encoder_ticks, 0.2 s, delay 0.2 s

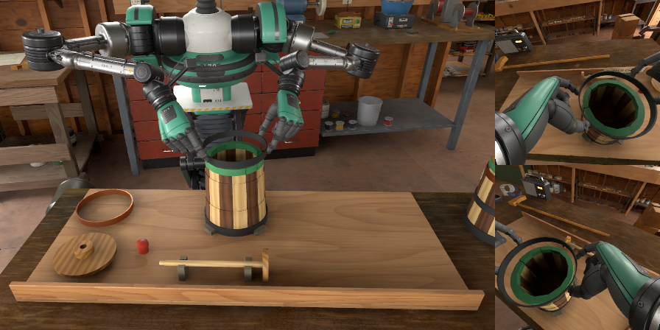R joints 103 53 -99 120 65 -48 85, 491 -37 996, -7 49 -87, 100 6 -4, 35, tips 11 12 124, 22 87 125, 6 37 69, -9 34 64, -20 35 59. L joints 59 67 -53 132 54 -66 85, 466 128 996, 6 -49 -87, -98 -20 5, 36, tips 16 -10 125, 21 -85 126, 5 -37 68, -10 -35 64, -20 -35 58. Torso joints 255. Base. Camera 1305 -15 1440, -85 9 -52, 11 99 -1
3220,2655,923,3410,2790,1506,3012,35,11,12,124,22,87,125,6,37,69,-9,34,64,-20,35,59,2724,2810,1447,3553,2668,1299,3018,36,16,-10,125,21,-85,126,5,-37,68,-10,-35,64,-20,-35,58,255,0,0,2048

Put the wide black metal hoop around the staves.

3180,2642,898,3411,2702,1531,3053,20,24,18,124,24,83,125,6,37,69,-10,34,63,-19,35,59,2661,2813,1419,3552,2587,1370,3042,21,24,-14,125,23,-78,126,5,-37,68,-10,-35,63,-19,-35,59,255,0,0,2048
